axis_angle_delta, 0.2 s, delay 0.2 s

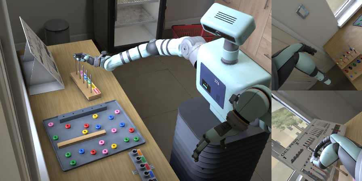R 552 -652 141, 92 31 22, 33 -95 -2, 0, tips 15 31 90, 16 44 92, 6 38 52. L 404 388 426, 0 0 -100, -100 0 0, 81, tips 13 10 103, 18 -89 104, 3 -90 105. Base. Camera 889 870 1137, -34 -71 -62, -92 39 6

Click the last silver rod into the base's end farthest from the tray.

right position: 0.0 -0.1 -0.9; rotation: 0.79 0.30 -0.53 0.1; gripper: 0.0; thumb: 0.2 0.9 -0.4; index: 0.2 -1.0 -0.7; middle: 0.0 0.0 0.0
left position: 0.0 0.0 0.0
